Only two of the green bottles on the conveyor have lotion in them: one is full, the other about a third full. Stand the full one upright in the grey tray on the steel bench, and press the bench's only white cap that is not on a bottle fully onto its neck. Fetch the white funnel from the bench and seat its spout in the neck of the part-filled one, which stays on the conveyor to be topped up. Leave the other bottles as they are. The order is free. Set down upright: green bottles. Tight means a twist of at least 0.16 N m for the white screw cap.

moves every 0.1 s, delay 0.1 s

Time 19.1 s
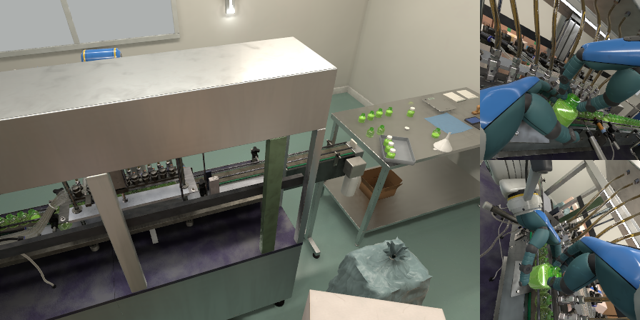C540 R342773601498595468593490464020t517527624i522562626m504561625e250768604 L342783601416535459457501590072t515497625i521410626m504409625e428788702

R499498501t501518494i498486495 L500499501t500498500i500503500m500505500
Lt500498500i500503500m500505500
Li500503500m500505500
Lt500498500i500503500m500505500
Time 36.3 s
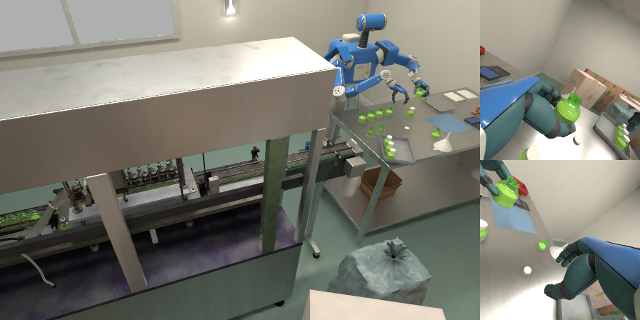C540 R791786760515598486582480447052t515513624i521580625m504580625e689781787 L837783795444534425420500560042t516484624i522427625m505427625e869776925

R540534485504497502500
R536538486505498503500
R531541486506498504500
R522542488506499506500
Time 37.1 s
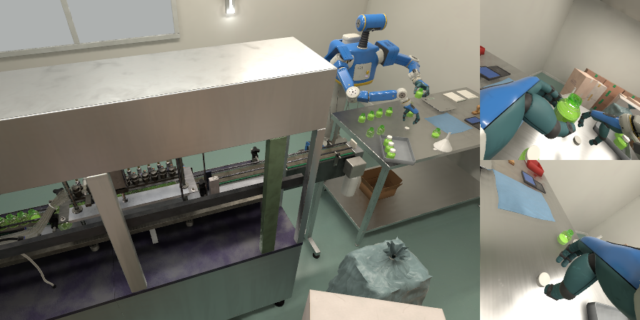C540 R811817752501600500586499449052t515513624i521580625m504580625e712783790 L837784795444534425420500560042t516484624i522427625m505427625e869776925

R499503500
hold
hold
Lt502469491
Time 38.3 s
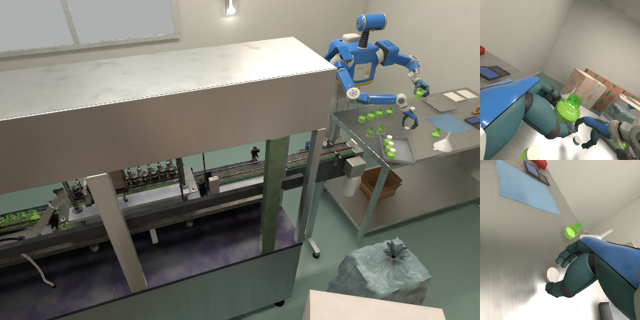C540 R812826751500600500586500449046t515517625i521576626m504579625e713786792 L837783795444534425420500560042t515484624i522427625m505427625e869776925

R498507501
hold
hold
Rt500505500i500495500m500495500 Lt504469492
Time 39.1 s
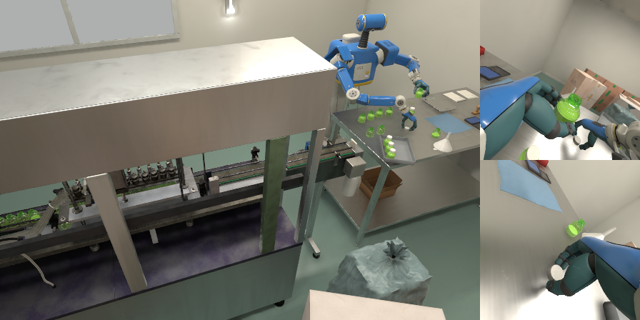C540 R811829751500600500586500449034t515522624i521571626m504571625e713788793 L837783795444534425420500560042t516484624i522427625m505427625e869776925

Rt500504500i500494500m500495500
Rt500504500i500494500m500495500
Rt500499500i500500499m500495500
Rt500504499i500497499m500500499
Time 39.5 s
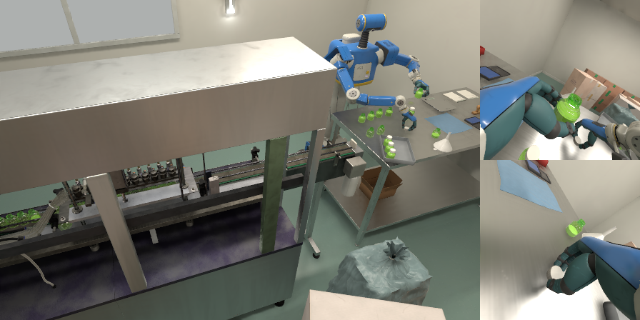C540 R811829751500600500586500449028t515523625i521566626m504566626e713788793 L837783795444534425420500560042t516484624i522427625m505427625e869776925

Rt501511498i499494498m500500499
Rt501516497i499491498m500498499
Rt501514497
Ri500490498m500495499
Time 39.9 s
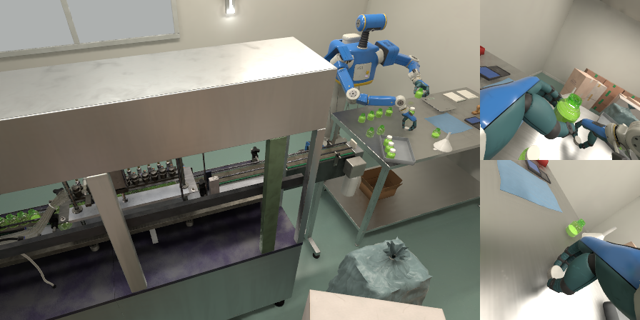C540 R811829751500600500586500449026t515525624i521566625m504567625e713788793 L837783795444534425420500560042t516484624i522427625m505427625e869776925

hold
hold
Rt502514496i499490497
hold
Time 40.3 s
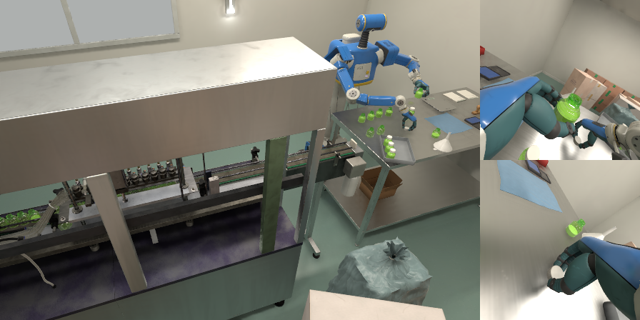C540 R811829751500600500586500449026t515525624i521566626m504566625e713788793 L837783795444534425420500560042t516484624i522427625m505427625e869776925

R499497501
R499490501
R499479501
R497466500
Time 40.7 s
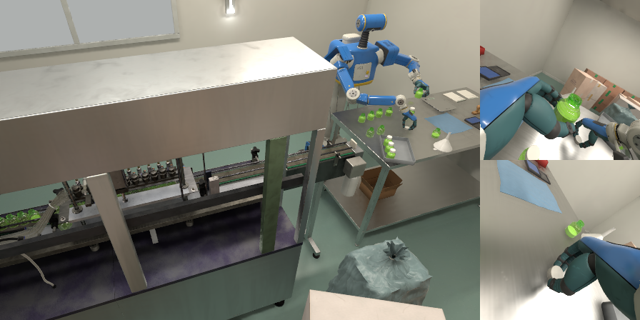C540 R811826751500600500586500449026t515525624i521566626m504566625e712786792 L837783795444534425420500560042t516484624i522427625m505427625e869776925

R494456500499498500500 L497498501
R485451501498494500500 L491499498500502500500
R476450502497490500500e478481487 L483499495500504500500
R468453502496487500500 L472500491500507500500
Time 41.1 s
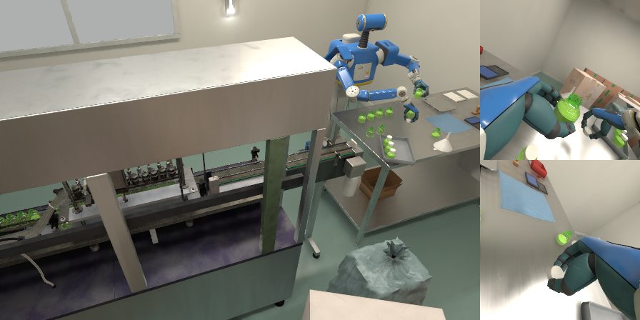C540 R806807751500600497589498455026t515525624i521566626m504566625e707780788 L834784794442534426422500562042t516484624i522427625m505427625e870777923

R463456502496485500500 L463501488500509499500
R461458502495484500500 L457502485500511499500
R461458502495484500500 L454502484499512500500e502511464
R462458502495485500500 L453502484499512500500
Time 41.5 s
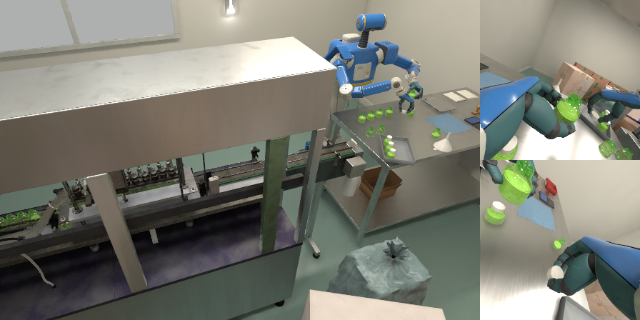C540 R791789752502599489597496476026t515525624i521566626m504566625e694774784 L816785788431534436432501573042t516484624i522427625m505427625e871782910

R463458503495485500500 L453502485500512499500
R464458506495483500500 L452502484500513499500
R468460512495483500500 L453502484500513500500
R480466525494483500500 L457501485500511500500
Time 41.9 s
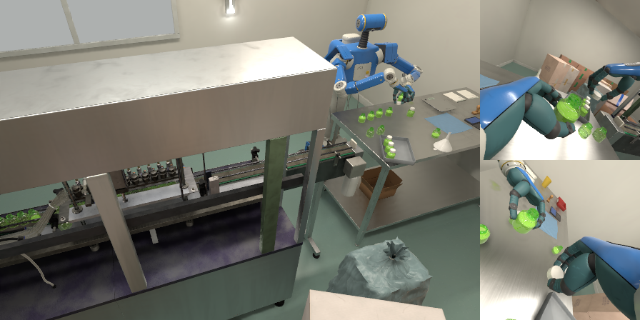C540 R778774753505598483600495497026t515525624i521566626m504566625e685769783 L799787782422534447444502583042t516484624i522427625m505427625e869786898

R493474539493484501500 L462501488500510500500e493504465
R505484547493487501500 L472500492500507500500e495500473
R512492548494489501500 L482499495500505500500e496500482
R514499540496492501500 L492499498e498500491
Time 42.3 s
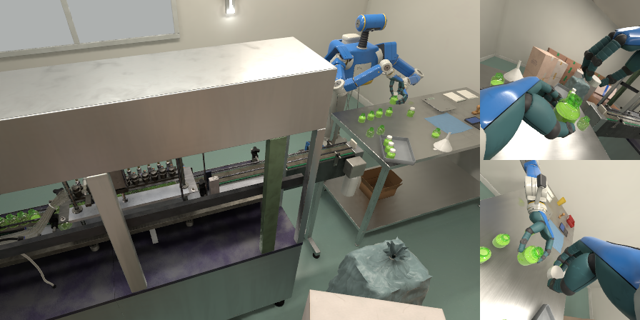C540 R777765771509596474598496520026t515525624i521566626m504566625e683765782 L784787777416534458456501590042t516484624i522427625m505427625e866789882

R510504529498494501500
R505509516 L500499501t505469492
R501512506500499500500
R499509501
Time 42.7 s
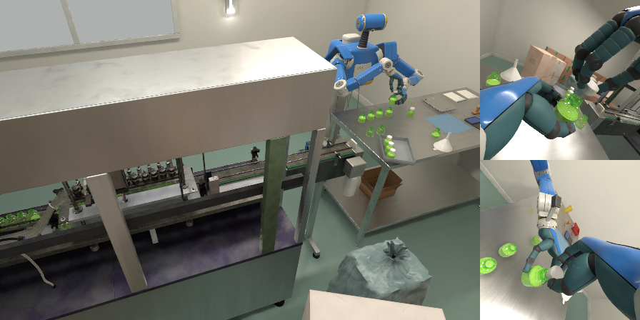C540 R780769778509596472597498526026t515525624i521566626m504566625e685767783 L783788777416534459456501590042t517484624i522427625m505427625e866789881

R499504501
R499500501
hold
hold
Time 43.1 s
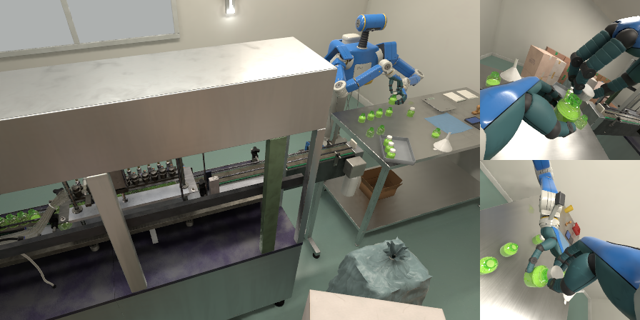C540 R780770778510596472597498526026t515525624i521566626m504566625e684768783 L783788777416534459456501590042t517484624i522427625m505427625e866789881

R500500502500499499500
R500502503500499497500
R500505503 Lt502468492
R499506501
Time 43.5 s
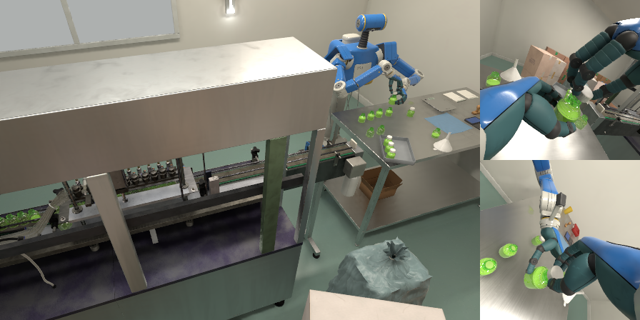C540 R781771779512595472596495527026t515525624i521566626m504566625e684770783 L783788777416534459456501590042t517484624i522427625m505427625e866789881

R500505499
R500502498
R501500497
R501499497
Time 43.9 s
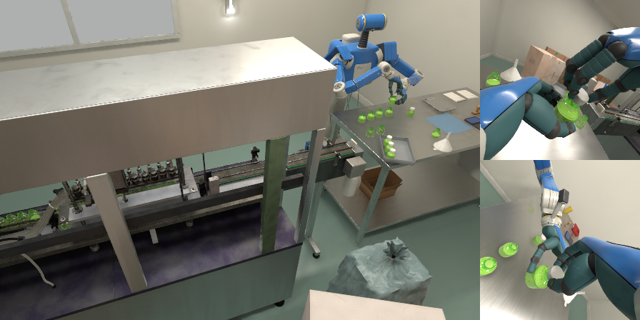C540 R781773778512595472596495526026t515525624i521566626m504566625e683771784 L783788777416534459456501590042t516484624i522427625m505427625e866789881

R500499497504499502500
R500499498509500503500
R500500497512500504500
R501500497513500504500
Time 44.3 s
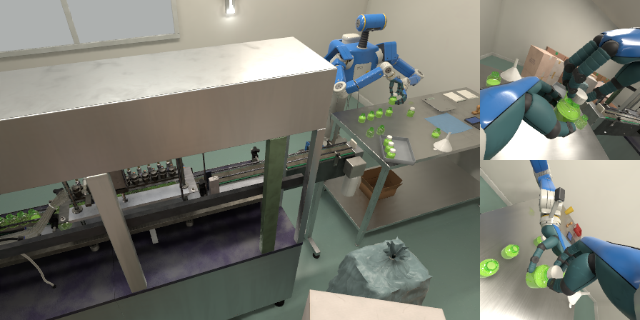C540 R781773777509598481596496526026t515525624i521566626m504566625e685770783 L783788777416534459456501590042t517484624i521427625m505427625e866789881

R500501498513500505500
R500501499513500504500m500495498
R499502501508500503500
R498502502
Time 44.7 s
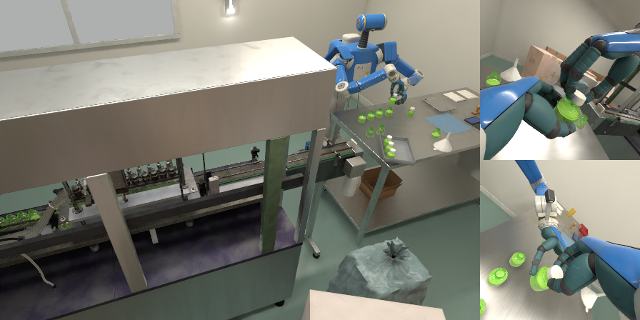C540 R782775777503600500596497526025t515525624i521566626m504566625e690770783 L783788777416534459456501590042t517484624i521427625m505427625e866789881

hold
hold
hold
hold
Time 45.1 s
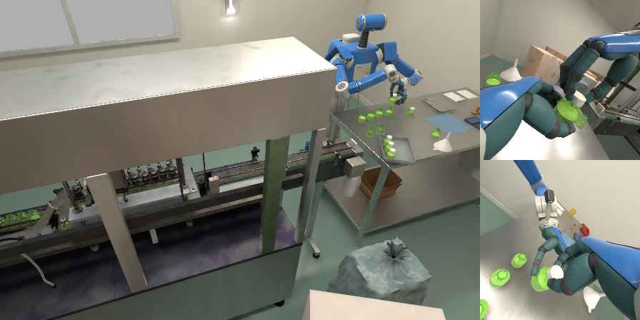C540 R781775777502600500597498526025t515525624i521566626m504565625e689770783 L783788777416534459456501590042t516484624i521427625m505427625e866789881

R499499501500510500500t501521494i499485495m501494497
R500499501501521500500t501523493i499484495m501493497
R499499502501534500500t502523493
R499499502500543501500
